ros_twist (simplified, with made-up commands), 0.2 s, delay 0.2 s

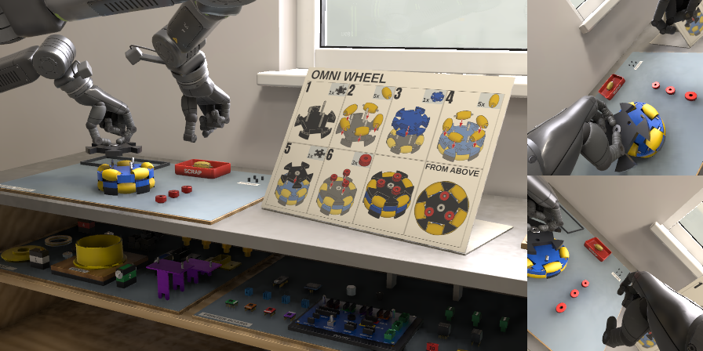R 429 -288 130, 0 0 -100, 99 15 0, 27, tips 16 18 107, 16 76 107, 6 44 74, -10 40 66, -22 39 59. L 455 -49 96, -1 -4 -100, -91 41 0, 4, tips 18 -33 107, 18 -59 108, 6 -45 63, -10 -43 56, -22 -42 51. Base. Camera -662 -1024 361, 86 47 -22, 48 -88 -1

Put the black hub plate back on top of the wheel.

right_twist: {linear: {x: 0.000, y: 0.000, z: 0.000}, angular: {x: 0.00, y: 0.00, z: 0.00}}
right_gripper: {position: 0.026}
right_thumb: {thumb_x: 0.000, thumb_y: 0.000, thumb_z: 0.000}
right_index: {index_x: 0.000, index_y: 0.000, index_z: 0.000}
right_middle: {middle_x: 0.000, middle_y: 0.000, middle_z: 0.000}
right_ring: {ring_x: 0.000, ring_y: 0.000, ring_z: 0.000}
right_little: {little_x: 0.000, little_y: 0.000, little_z: 0.000}
left_twist: {linear: {x: 0.002, y: -0.024, z: -0.014}, angular: {x: -0.02, y: 0.00, z: 0.00}}
left_gripper: {position: 0.000}
left_thumb: {thumb_x: 0.000, thumb_y: 0.000, thumb_z: 0.000}
left_index: {index_x: 0.000, index_y: 0.000, index_z: 0.000}
left_middle: {middle_x: 0.000, middle_y: 0.000, middle_z: 0.000}
left_ring: {ring_x: 0.000, ring_y: 0.000, ring_z: 0.000}
left_little: {little_x: 0.000, little_y: 0.000, little_z: 0.000}
cmd_vel: {linear: {x: 0.000, y: 0.000}, angular: {z: 0.00}}
